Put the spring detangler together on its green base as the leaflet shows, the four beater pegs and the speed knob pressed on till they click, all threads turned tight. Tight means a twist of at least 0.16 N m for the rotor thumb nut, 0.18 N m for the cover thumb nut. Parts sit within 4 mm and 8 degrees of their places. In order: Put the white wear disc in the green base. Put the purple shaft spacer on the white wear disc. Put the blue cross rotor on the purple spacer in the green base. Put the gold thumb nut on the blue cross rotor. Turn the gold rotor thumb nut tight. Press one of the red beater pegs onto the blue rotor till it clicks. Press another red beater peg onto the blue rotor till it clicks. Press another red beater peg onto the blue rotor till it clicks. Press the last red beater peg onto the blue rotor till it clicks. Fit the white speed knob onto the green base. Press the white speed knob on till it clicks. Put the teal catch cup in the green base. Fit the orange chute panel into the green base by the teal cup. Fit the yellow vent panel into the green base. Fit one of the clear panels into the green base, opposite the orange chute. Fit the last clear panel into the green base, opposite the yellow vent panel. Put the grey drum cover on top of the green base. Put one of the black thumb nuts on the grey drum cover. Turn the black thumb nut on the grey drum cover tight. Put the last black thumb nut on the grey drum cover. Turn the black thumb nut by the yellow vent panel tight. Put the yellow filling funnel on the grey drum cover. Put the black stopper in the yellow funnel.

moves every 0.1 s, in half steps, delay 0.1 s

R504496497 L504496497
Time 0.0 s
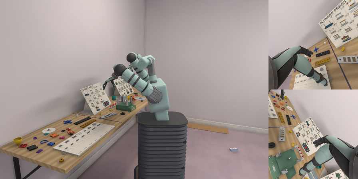C513 R484566755500600500400500501081t513490603i518589604m503590605e492518688 L441587667500600500600500499081t513510603i518411604m503410605e472535592

L503498499
L503500499504498496500
L506506501512492490500e496504494
L509512504519488485500e498502495
L513514509524482478500e496504489
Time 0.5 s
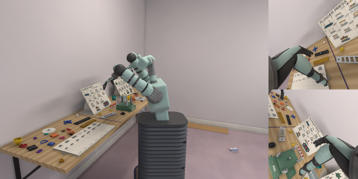C513 R484566755501600500400501501081t513490603i518589604m503590605e492517688 L442588667504600504600496502081t513510603i518411604m503410605e472535591

L517516511533474470500e494508486
L519516516541468462500e494508481
L521514521546460456500e492510480
R501496498 L519506525551448447500e493510479
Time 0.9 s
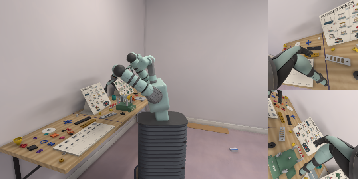C513 R484566755501600500400501501081t513490603i518589604m503590605e492518688 L445592671522593530595472516081t513510603i518411604m503410605e471536588

L515496528555438438500e493512474
L505486530560428429500e492514471
L492474530562418421500e491516469
L472462524563408413500e492516467
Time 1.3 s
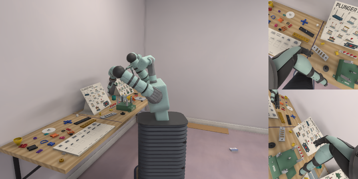C513 R484566755501600500400501501081t513490603i518589604m503590605e492518688 L448591679532557575559426532081t513510603i518411604m503410605e470538583

L451456514565398405500e492518467
L425454498564392398500e495518462
L402458478566388390500e494520463
L384470454568384386500e497518461
